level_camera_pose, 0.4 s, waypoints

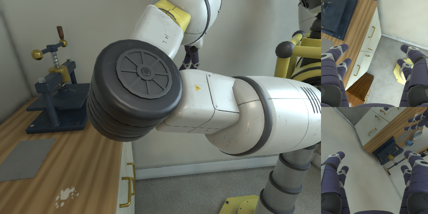R 87 -10 1030, -56 82 -8, -41 -36 -84, 202, tips 29 -117 235, 29 116 235, -29 116 235, -29 -116 235. L 19 228 760, -37 87 33, 87 20 46, 181, tips 29 104 235, 29 -103 235, -29 -103 235, -29 103 235. Camera 1350, -1 46 89, 100 1 0
R522497508444582492459464416202t500500500i500500500m500500500r500500500 L505557440463587533587520546181t500500500i500500500m500500500r500500500

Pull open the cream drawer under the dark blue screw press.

L500571449452585524583536542155t500489500i500518500m500518500r500482500
